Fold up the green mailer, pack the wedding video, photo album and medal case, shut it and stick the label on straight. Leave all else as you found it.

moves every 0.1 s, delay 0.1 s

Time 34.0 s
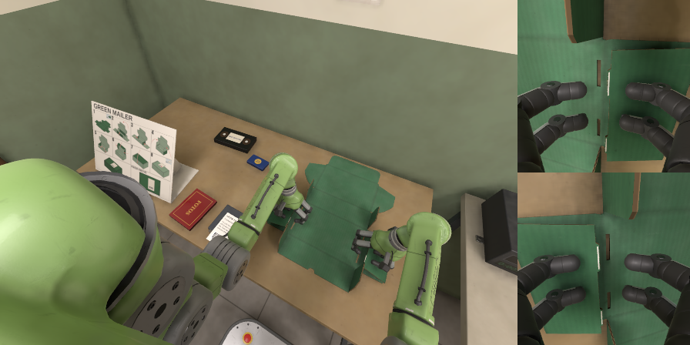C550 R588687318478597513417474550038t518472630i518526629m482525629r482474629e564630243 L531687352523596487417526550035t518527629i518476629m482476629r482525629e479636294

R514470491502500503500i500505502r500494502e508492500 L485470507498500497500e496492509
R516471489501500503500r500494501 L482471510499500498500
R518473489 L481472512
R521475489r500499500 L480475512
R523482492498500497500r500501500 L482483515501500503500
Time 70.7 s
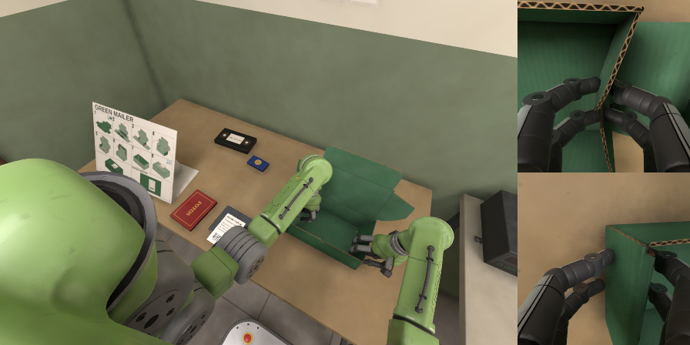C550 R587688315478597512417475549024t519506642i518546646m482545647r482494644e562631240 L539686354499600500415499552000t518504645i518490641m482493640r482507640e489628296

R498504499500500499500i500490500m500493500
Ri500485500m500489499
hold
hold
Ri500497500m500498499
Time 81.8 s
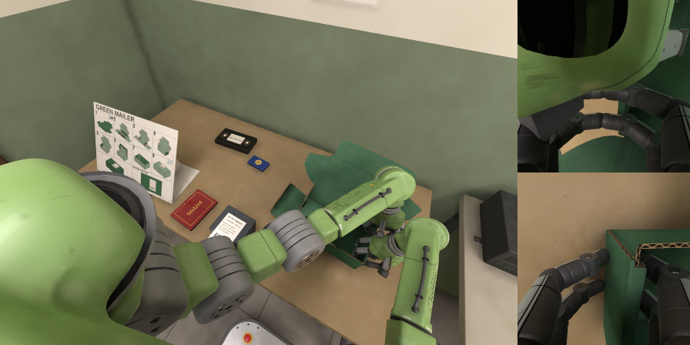C550 R587689316479597513416476549004t519500644i518521647m482519646r482494644e563632241 L601675330526596491419527553000t518505628i518496629m482495630r482504630e518613298

L497511499
L497508498
L497505498
L497502498
hold
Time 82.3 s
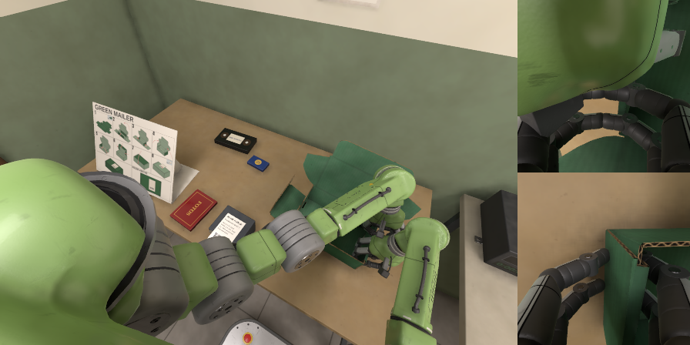C550 R586689315479597512416476549004t519500644i518521647m482519646r482494644e562632240 L600675329526596490419527553000t518506629i518496630m482495630r482504630e517612297

hold
hold
L497508499
L497513499
L497517499
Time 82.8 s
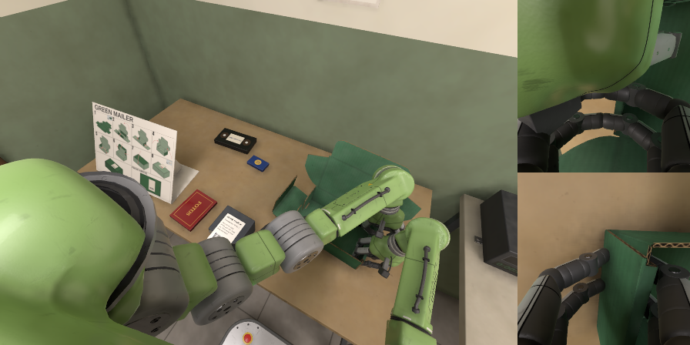C550 R587689315479597512416476549004t519500644i518520647m482517646r482494644e562632240 L600675329526596490420528553000t518505629i518496630m482495630r482505630e517613297

L497521499
L497524499
L497527499
L496528499
L496527499
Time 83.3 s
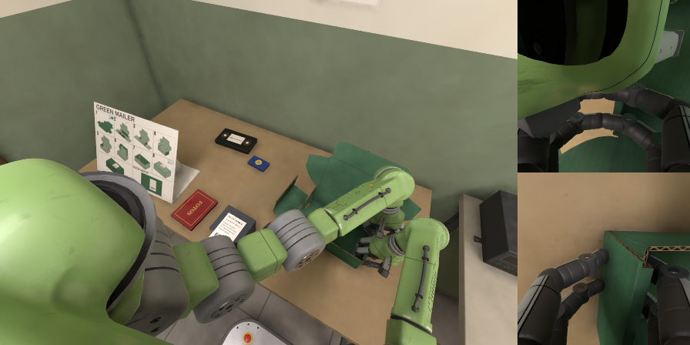C550 R588689316480597513416476549004t518499645i518520647m482516646r482493644e564632242 L601675331526596491419527553000t518505628i518496629m482495630r482504630e519613299

hold
hold
Rt500487500i500511500m500510500r500492499
Rt500490497m500509499r500493499
Rt500490497i500511500r500493499
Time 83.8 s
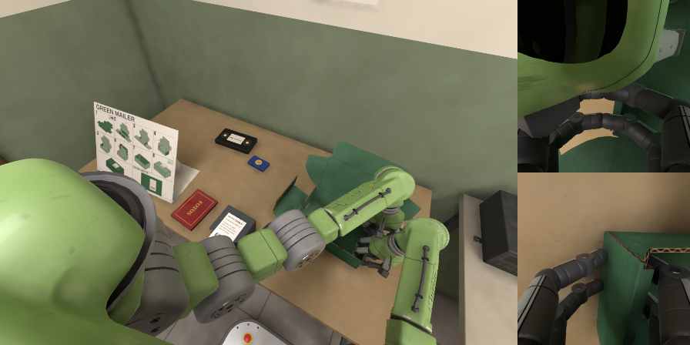C550 R587689316480597512416476549014t518494644i518523647m482519645r482490643e563632242 L601675331526596491419526553000t518505628i518496629m482495630r482504630e519613299

Rt500487501i500512500m500511500r500489502
Rt500488504i500508500m500513501r500488503
Rt500491504i500504500
Rt500496502
Rt500498501m500502501
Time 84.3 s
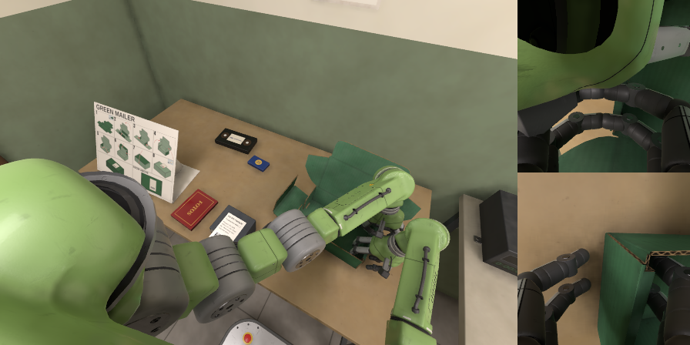C550 R588689316480597513416476549043t518477646i518536647m482535646r482476646e563632242 L601675331526596491419526553000t518505628i518496629m482495630r482504630e519613299

Rr500500501
Rt500499500
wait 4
R503503503
R504504504
R504503504
hold
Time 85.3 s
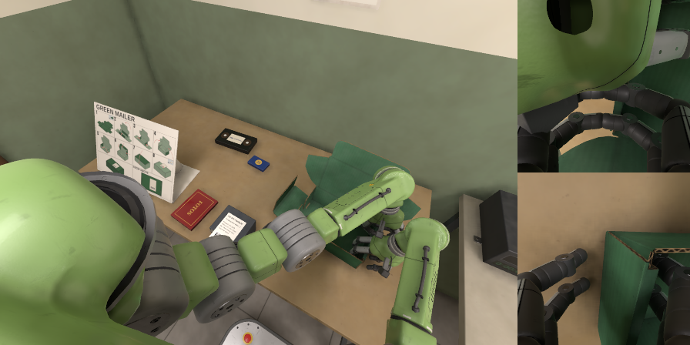C550 R588690316480597513416476549044t518476646i518536647m482536647r482476647e564632242 L601675331526596491419526553000t518505628i518496629m482495630r482504630e519613299

hold
L497523498
L497519498
R502502502 L498514498
L498507498
L498499498
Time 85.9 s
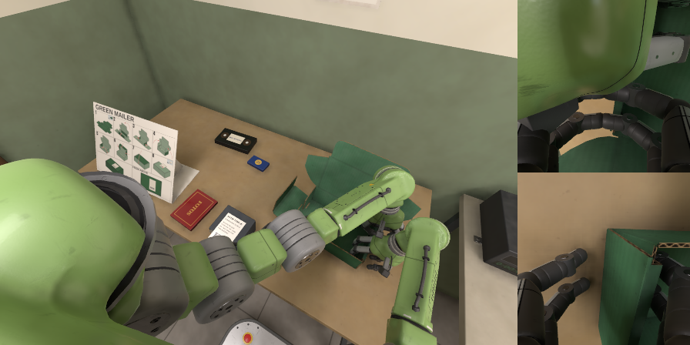C550 R588690316479597513416476549044t518476646i518536647m482536647r482476647e563632242 L600675330525596491419526553000t518505628i518496629m482495630r482504630e518612298

L498490498
L498484498
L498484498t500484488
L498490499
Le500504501
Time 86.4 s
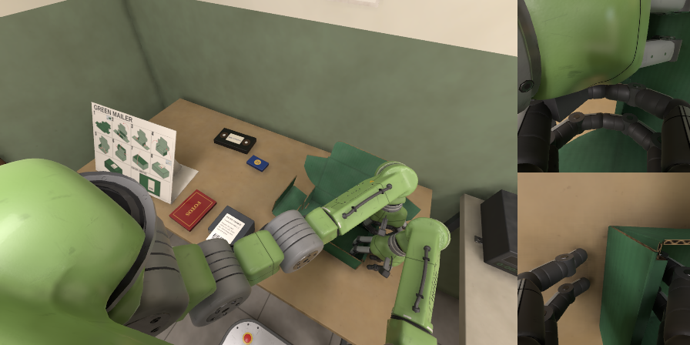C550 R587690315479597512416476549044t518476646i518536647m482536647r482476647e562632240 L599670328526596489419527553000t518506629i518496630m482495630r482505630e516612296

L499500500t501484488
hold
Lt500486489i500523481m500525480r500476480
L500501498500502500500t500490492i500518486m500520485r500481485
L501502497500504500500t500494495i500512491m500514490r500487490
